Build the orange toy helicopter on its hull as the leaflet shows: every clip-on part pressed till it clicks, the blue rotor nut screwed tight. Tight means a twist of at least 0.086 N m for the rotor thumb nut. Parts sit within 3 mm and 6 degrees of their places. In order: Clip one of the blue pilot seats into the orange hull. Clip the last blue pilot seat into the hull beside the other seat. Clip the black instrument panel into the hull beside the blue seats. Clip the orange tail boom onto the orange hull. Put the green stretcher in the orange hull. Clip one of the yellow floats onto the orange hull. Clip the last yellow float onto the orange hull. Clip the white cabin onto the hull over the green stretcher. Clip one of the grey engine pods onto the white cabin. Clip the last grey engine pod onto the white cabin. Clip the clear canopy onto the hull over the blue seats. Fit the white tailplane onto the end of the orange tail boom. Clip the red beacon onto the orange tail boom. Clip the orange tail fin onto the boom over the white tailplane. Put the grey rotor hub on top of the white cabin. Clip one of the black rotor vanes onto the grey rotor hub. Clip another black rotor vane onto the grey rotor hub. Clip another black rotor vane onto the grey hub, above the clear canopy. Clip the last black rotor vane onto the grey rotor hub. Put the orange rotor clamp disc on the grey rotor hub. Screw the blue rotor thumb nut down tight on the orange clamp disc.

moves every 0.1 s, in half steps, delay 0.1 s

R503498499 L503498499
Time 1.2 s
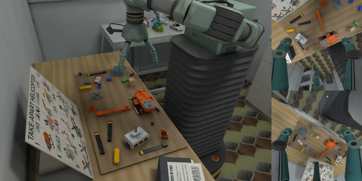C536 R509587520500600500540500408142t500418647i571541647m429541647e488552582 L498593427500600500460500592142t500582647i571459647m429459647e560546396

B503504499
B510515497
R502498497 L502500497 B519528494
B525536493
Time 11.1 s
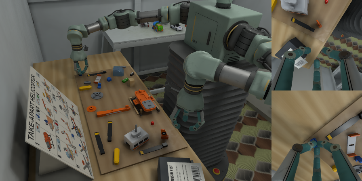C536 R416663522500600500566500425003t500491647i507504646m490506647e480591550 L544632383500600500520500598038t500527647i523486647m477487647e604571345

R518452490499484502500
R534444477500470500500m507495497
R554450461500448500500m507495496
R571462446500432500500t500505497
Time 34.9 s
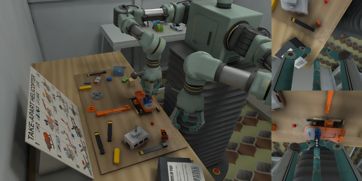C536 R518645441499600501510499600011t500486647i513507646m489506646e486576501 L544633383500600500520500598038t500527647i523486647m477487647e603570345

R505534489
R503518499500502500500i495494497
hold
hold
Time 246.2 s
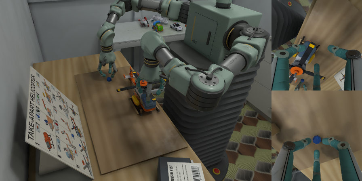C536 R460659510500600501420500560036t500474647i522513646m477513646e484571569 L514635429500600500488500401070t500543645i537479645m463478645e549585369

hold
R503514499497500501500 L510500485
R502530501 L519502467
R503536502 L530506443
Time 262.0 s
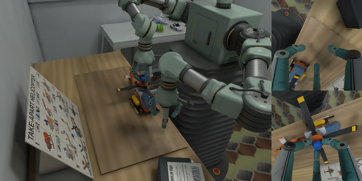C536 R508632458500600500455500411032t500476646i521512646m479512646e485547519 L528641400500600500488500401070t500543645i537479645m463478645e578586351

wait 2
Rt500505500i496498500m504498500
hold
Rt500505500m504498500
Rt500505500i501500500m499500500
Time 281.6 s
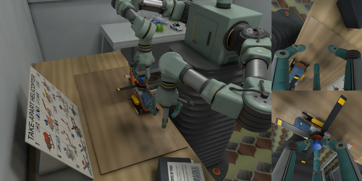C536 R508634459500600500484500599023t500481646i518510646m484510646e481560522 L528641400500600500488500401070t500543645i537479645m463478645e578586351

R502498504499646502500
R502498504500646500500e492544505
R502498504500646500500
R501498503500644500500
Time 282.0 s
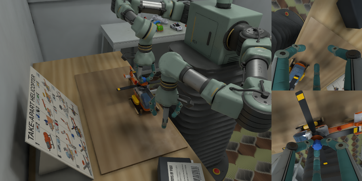C536 R508634459500600500562500579023t500481646i518510646m484510646e480566522 L528641400500600500488500401070t500543645i537479645m463478645e578586351

R501498503500644500500
R502498501500644500500t500505498i492498497m506496497
R503498502500636500500t500504499i493500498m504495498
R503498502500618500500i492501498m503493498
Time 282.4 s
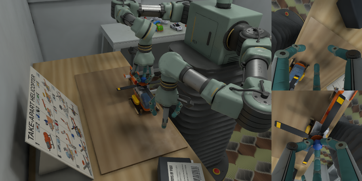C536 R508634459500600500600500509023t500481646i519508646m485512646e480572522 L528641400500600500488500401070t500543645i537479645m463478645e578586351

R503498502499588502500i493503498
R502498504500552500500t500506498i495500499m502492499
Rt500507497i495498498m502492498
R501498506500508500500i494498498m502491498
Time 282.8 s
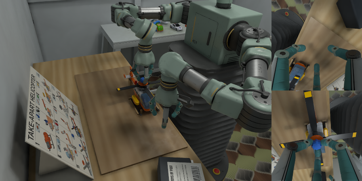C536 R508634458500600500593500463023t500480647i517511646m485512647e480575522 L528641400500600500488500401070t500543645i537479645m463478645e578586351

Rt500508496i493497497m504491496
Ri492496497m506495497
R501498503500504500500t500508497i491495496m508496496
R501498503500520500500t500509496i490494495m509496496
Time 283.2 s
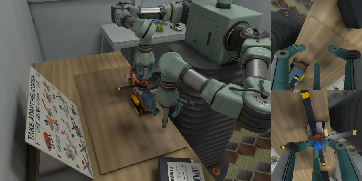C536 R508634459500600500592501461022t500481646i517511646m484508646e480576522 L528641400500600500488500401070t500543645i537479645m463478645e578586351

R501498503500538500500i490493495
R502498504500552500500m509495496
R503498502500556500500
R503500502500542500500
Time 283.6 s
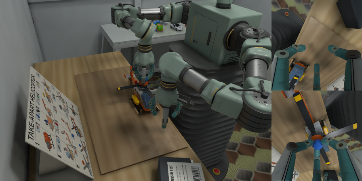C536 R508634459500600501580500441022t500482646i520509646m486510646e480578522 L528641400500600500488500401070t500543645i537479645m463478645e578586351

Ri486496495m505493497
hold
hold
Rt501508497i484498495
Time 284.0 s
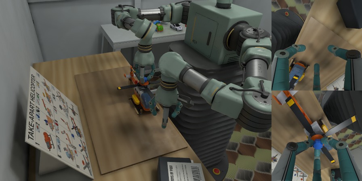C536 R508634458500600501574501433022t500482646i521509646m487509646e480578522 L528641400500600500488500401070t500543645i537479645m463478645e578586351

hold
R502500504500512500500
R502500504499530502500
R502500504499548502500
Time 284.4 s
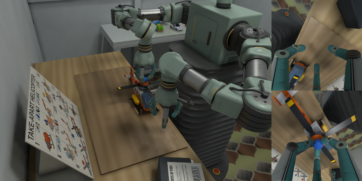C536 R508634459500600501570501429022t500482646i521509646m486509646e480579522 L528641400500600500488500401070t500543645i537479645m463478645e578586351

R502500504500556500500
R501500503500550500500t501508497i483499494
R502500501500534500500t501508497i483499494m506492496
Rt501508497i486501495m509490495
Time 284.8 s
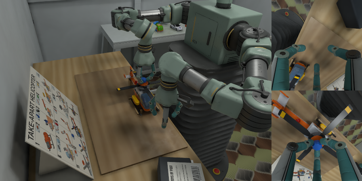C536 R508634459500600501548501413022t500482646i518507646m483511647e480581522 L528641400500600500488500401070t500543645i537479645m463478645e578586351

hold
Rt501508496i486503495
hold
Rt501506498i492499497m507492496
Rt500502499i496501499m502497499
R502498504t500499500i501501500m499500500
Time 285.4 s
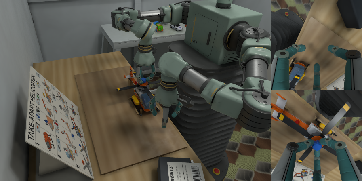C536 R508634459500600501546501411023t500482646i518506646m483512647e480582522 L528641400500600500488500401070t500543645i537479645m463478645e578586351

Rt500498500i502502500m498501500
Rt500497500i503502500m497501500
R501492503t500496500i503503500m497502500
R499484504t500488500i510508500m490505499
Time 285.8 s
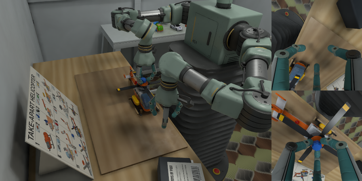C536 R508634459500600501546501411030t500478646i521508646m480514648e480582522 L528641400500600500488500401070t500543645i537479645m463478645e578586351

R501470503t500484500i512510501m487506499
R501462506500498500500
R504460512500492500500m494502500
R508460524500486500500i502502500
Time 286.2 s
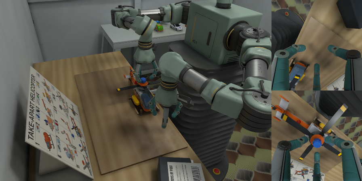C536 R508629459500600501547501412058t500463646i532518647m468519647e480578522 L528641400500600500488500401070t500543645i537479645m463478645e578586351

R510458540500476500500
R514450552500468500500
R516442563500460500500
R519436570500454500500
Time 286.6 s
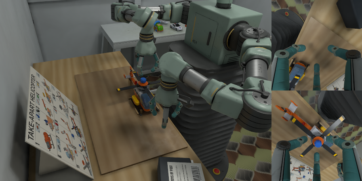C536 R510622466499600501561501420059t500462646i533519646m467519647e479572528 L528641400500600500488500401070t500543645i537479645m463478645e578586351

R520432572500452500500
R520432572500452500500
R519436570500454500500
R518444564500458500500
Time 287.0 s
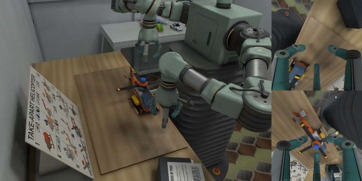C536 R513611478499600500580501440060t500462646i533519646m467519647e479563537 L528641400500600500488500401070t500543645i537479645m463478645e578586351

R515466550501468498500
R510486535501476498500
R506498520
hold
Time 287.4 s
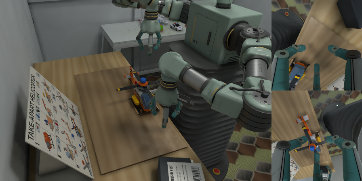C536 R515607484500600500588500453060t500462646i533519646m467519647e480560543 L528641400500600500488500401070t500543645i537479645m463478645e578586351

hold
R503500502
hold
hold
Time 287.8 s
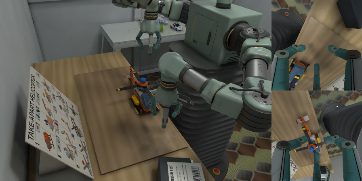C536 R515607485500600500589500454060t500462646i533519646m467519647e480560544 L528641400500600500488500401070t500543645i537479645m463478645e578586351

hold
hold
hold
hold
